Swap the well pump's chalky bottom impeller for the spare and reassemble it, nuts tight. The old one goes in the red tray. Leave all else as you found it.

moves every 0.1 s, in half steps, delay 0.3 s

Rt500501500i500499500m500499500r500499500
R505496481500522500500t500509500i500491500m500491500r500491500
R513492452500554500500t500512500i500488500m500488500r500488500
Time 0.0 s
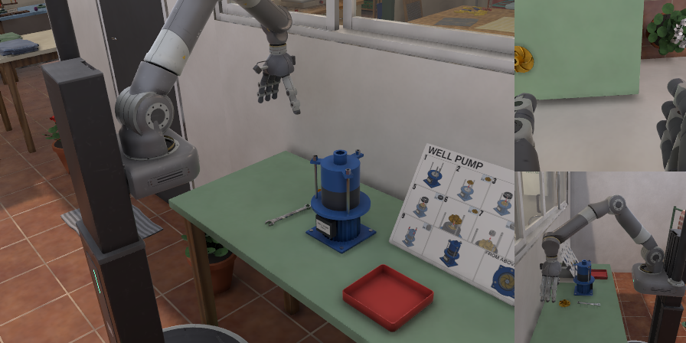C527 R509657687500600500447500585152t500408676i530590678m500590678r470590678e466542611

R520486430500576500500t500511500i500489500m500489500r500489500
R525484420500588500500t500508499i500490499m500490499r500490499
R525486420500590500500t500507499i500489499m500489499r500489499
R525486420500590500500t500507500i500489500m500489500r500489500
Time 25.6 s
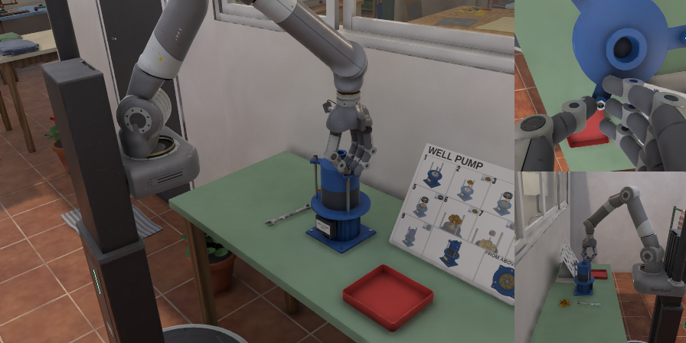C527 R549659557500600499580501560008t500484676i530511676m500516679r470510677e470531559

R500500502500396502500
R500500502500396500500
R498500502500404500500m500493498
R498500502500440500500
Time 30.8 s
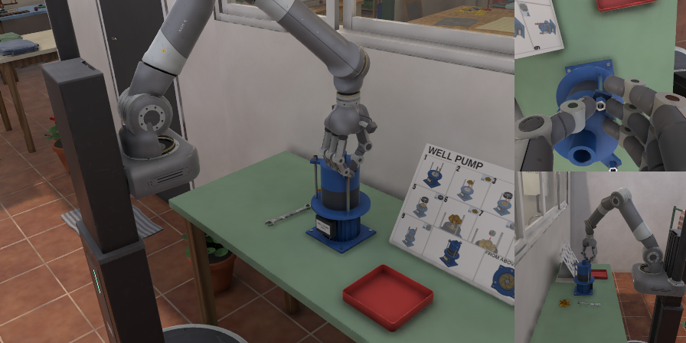C527 R549659558500600500427499431010t500483675i530512677m500516678r470514677e472534583

R500498498500396500500i500499500m500495498r500499500
R500500498500396502500
R500500498500396502500i500499500m500494498
R502498500502396500500
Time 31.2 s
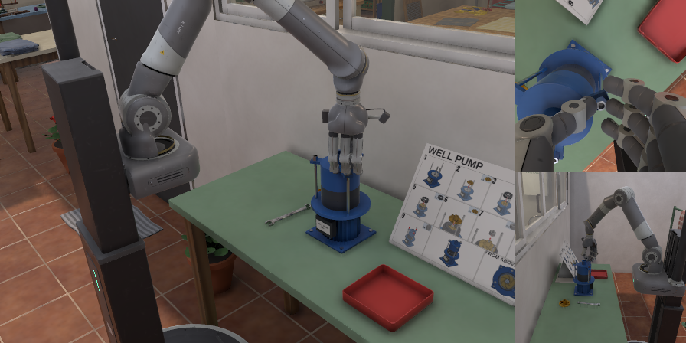C527 R549659558500600499499499400009t500484675i530511677m500516678r470513677e471532576

R502498500502396500500
R502500500500396500500r500499500
R502500500500394500500
R500500500500394502500
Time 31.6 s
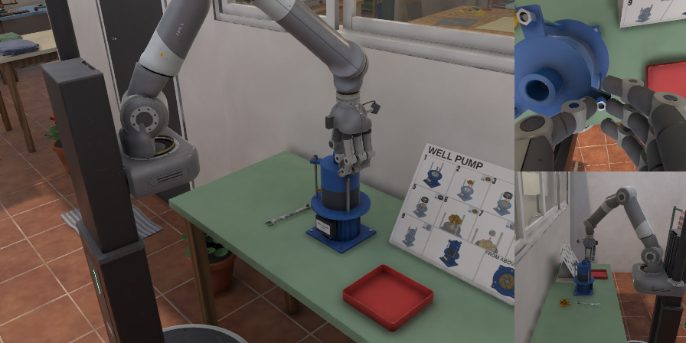C527 R549659558500600499571500430009t500484675i530510676m500516678r470512677e471531570

R502500500500396502500t500506498
R502500500502396500500
R500500502502396500500
R500500502500396500500
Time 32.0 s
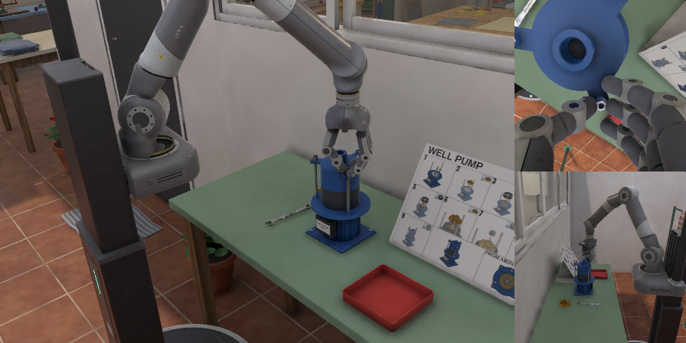C527 R549659558500600499600500503009t500484675i530510676m500516678r470511677e470531564

R502500502500396502500e500502470
R500500502500396502500
R500500502500396500500
R500500502500394500500
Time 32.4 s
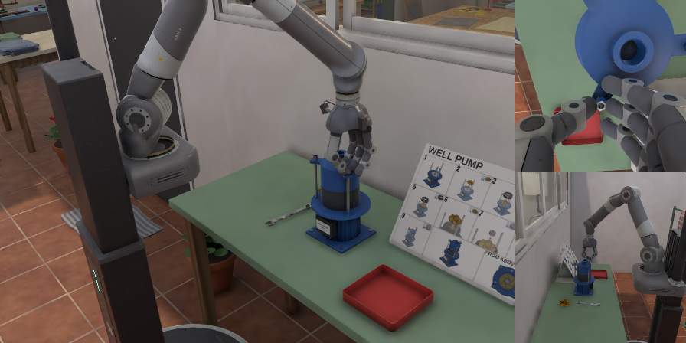C527 R549659557500600499567501574009t500484675i530510676m500516678r470511677e470531558

R500500502500394502500
R500500502502396502500
R498500502502404502500m500494498
R498500502500440500500
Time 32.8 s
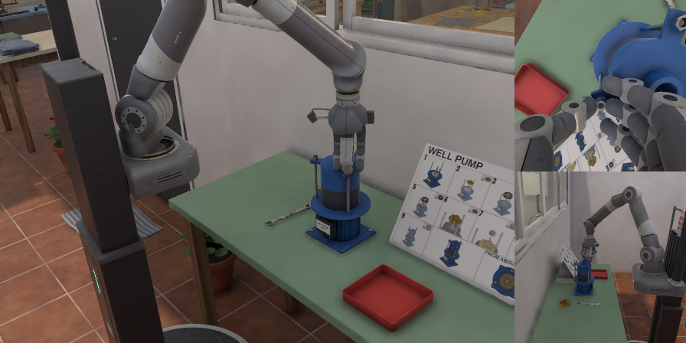C527 R549659557500600499503501600009t500484675i530510676m500516678r470511677e470531553

hold
R498500502500498500500
hold
Rt500504499m500496499
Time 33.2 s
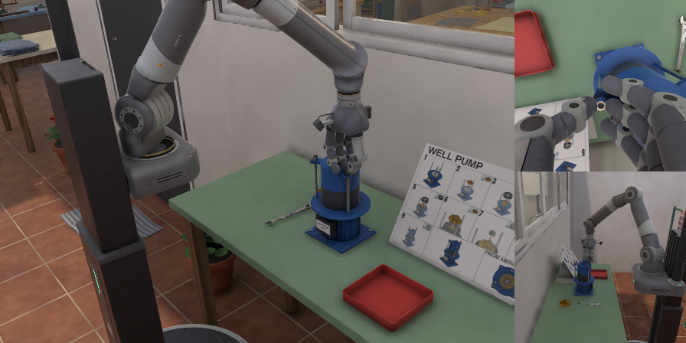C527 R549659557500600500457500590009t500484675i530510676m500516678r470511677e470532550

Rt500501500m500498500
R498500502500506500500t500499500i500501500m500501500r500501500
R498498502500518500500t500498500i500503500m500502500r500503500
R498494500500534500500t500497499i500504500m500504499r500504500
R500492500500564500500i500504500m500503500r500504500
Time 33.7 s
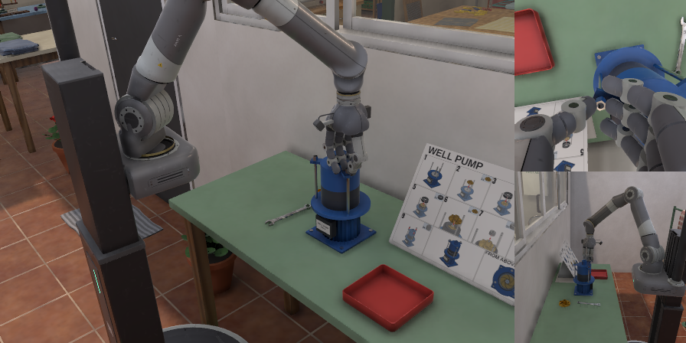C527 R549659558500600500460500592011t500482676i530511676m500516678r470512677e470532550

R500492500500590500500
R500496500500602500500t500498500i500504500r500503500
R500498500500604500500i500504501r500503501
R500500500500604500500i500504501r500503501
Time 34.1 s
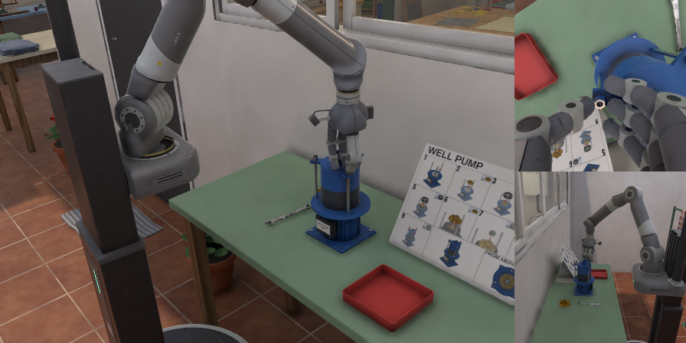C527 R549657558500600500503500600016t500480675i530514676m500519678r470516677e469531553

R500500500500606500500t500499501
R500500500498604500500i500502501
R500498500498604500500
R500500500500604498500r500501500
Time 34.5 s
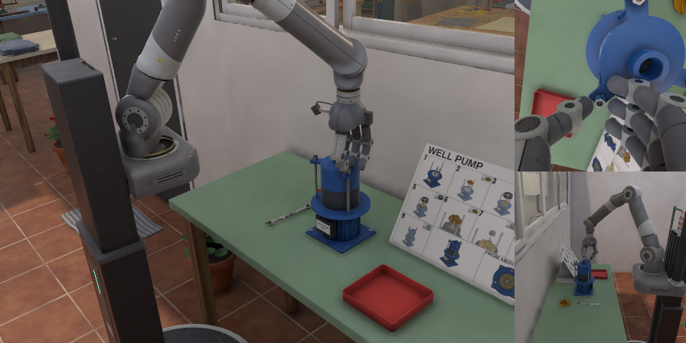C527 R549657558500600500580500559018t500479675i530518677m500520678r470519678e469530559

R500500500500604498500
R498500500500604500500
R500500500500604500500e502500516
R500500500500604500500
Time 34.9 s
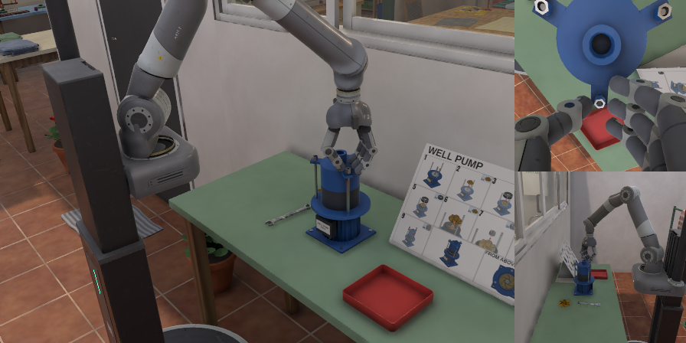C527 R549657558500600500600500494018t500478676i530519678m500520678r470519678e469530564

R500500500500604500500
R500500500500604500500
R500500500498604500500
R498502500498604500500
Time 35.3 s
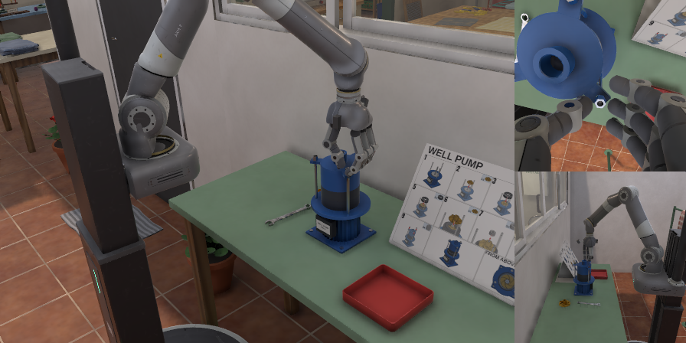C527 R549657558499600500565500424018t500478676i530519678m500520678r470520678e470530568

R500502500500604498500
R500500500500604498500
R500498500500604500500
R500500500500602500500
